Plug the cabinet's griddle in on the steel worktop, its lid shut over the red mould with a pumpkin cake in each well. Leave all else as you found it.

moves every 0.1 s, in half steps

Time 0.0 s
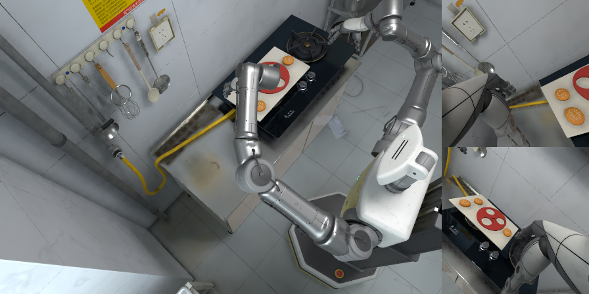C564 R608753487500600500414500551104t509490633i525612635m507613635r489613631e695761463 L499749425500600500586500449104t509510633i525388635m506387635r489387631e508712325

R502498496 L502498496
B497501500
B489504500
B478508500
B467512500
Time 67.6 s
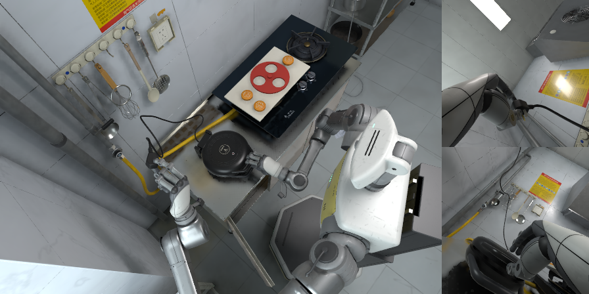C564 R503817380429557542451418529028t514526635i525570635m506571635r489572631e598809425 L440680323426467559450585484003t518457631i517424634m507451568r489454560e485727207

R483414515498500494500e475490514 Lt499465480
R475408518498500494500t501505499e467488512 Lt499465480
R468406522496500496500t502511499e455486511 Lt499465480
R462406527496500494500t503515498e445484512 Lt499465480
R454408531498500494500t503517498e437480513 Lt499465480
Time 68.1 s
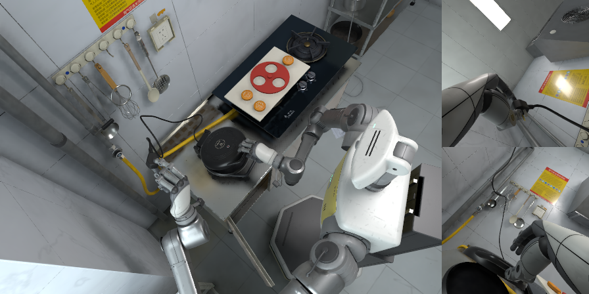C564 R496793384434564539445423533035t513520635i524572635m506572635r489572631e588806428 L441680323426467559450585484003t518457631i517424634m507451568r489454560e485727207

R446412536498500494500t503518497e431474513 Lt499465480
R441418540496502494500t503516497e429468515 Lt499465480
R439422541496500494500t502512498e429464515 Lt499465480
R439428539496500494500e433460519 Lt499465480
R437434541496500494500e437456519 Lt499465480
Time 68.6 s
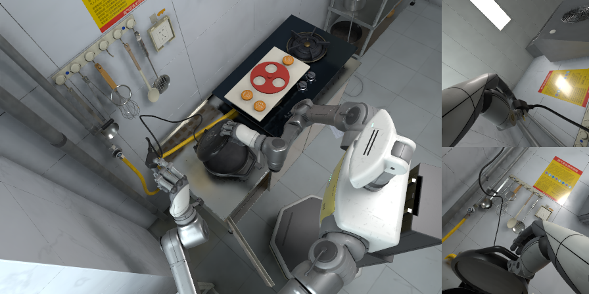C564 R479773395439571536440429536021t516535633i524572635m506572635r489572631e570798432 L440680324426467559450585484003t518457631i517424634m507451568r489454560e485727207

R431440545496500494500t501503499e443454520 Lt499465480
R425450550496500494500t500502500e449456520 Lt499465480
R421458550496500494500t500501500e453456517 Lt499465480
R422466552496500494500t500499500e459456515 Lt499465480
R422474552496500494500e465458513 Lt499465480
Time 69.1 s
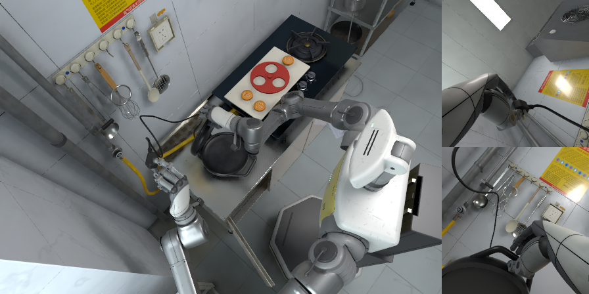C564 R457762407444576533435435539021t516534634i524572635m506572635r489572631e556785436 L440680324426467559450585484003t518457631i517424634m507451568r489454560e486727207

R424484552496500494500t500498500e467462510 Lt499465480
R429494547498500494500t499497501e470468506 Lt499465480
R437500543498500494500t499496501e476474504 Lt499465480
R443506538496500496500t499495501e480478501 Lt499465480
R447510538498500496500t499493501 Lt499465480
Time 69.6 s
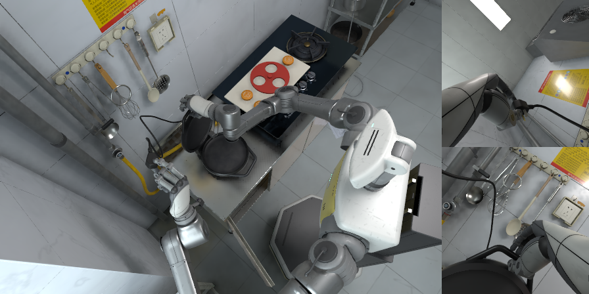C564 R439761418449581530431441542020t516536633i524572635m506572635r489572631e547776437 L440680323426467559450585484003t518457631i517424634m507451568r489454560e486727206

R460504529498500496500t498492502 Lt499465480
R493484509t498491502 Lt499465480
R522464492t498491502 Lt499465480
R535454483 Lt499465480
R531460486t500501499 Lt499465480
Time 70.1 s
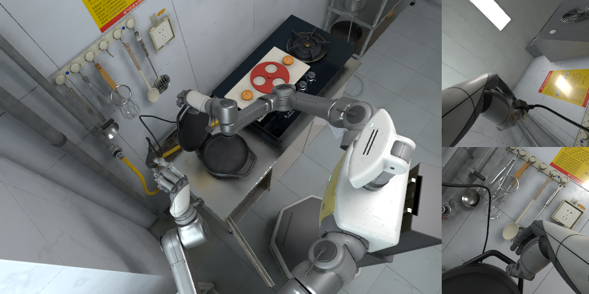C564 R439753418450582529430442542030t514526635i524572635m506572635r489572631e544773438 L440680324426467559450585484003t518457631i517424634m507451568r489454560e486727206

R516478493t501503499 Lt499465480
R504494498 Lt499465480
Rt500502500 Lt499465480
Lt499465480
Lt499465480
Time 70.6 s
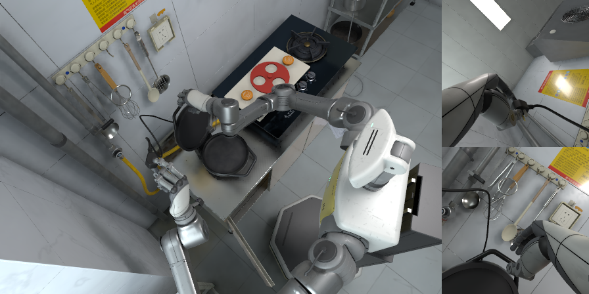C564 R440752418450582530430442542026t515530634i524572635m506572635r489572631e543772437 L440680324426467559450585484003t518457631i517424634m507451568r489454560e486727206

Lt499465480
R506498502 Lt499465480
Lt499465480
Lt499465480
Lt499465480
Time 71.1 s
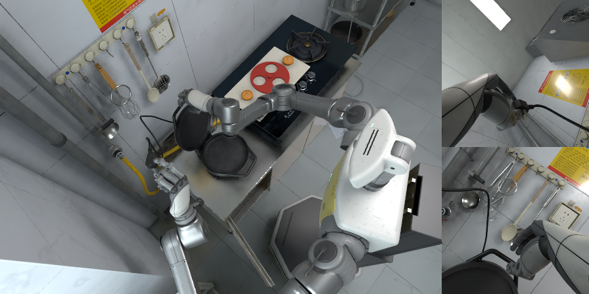C564 R440752418450582530430442542026t515530634i524572635m506572635r489572631e544772438 L440680324426467559450585484003t518457631i517424634m507451568r489454560e486727206

Lt499465480
Lt499465480
Lt499465480
Lt499465480
Lt499465480
Lt499465480
Lt499465480
Lt499465480
Lt499465480
Lt499465480
Lt499465480
Rt499496501i501505502m500502501 Lt499465480
Rt497485502i501517503m500512502r499490494 Lt499465480
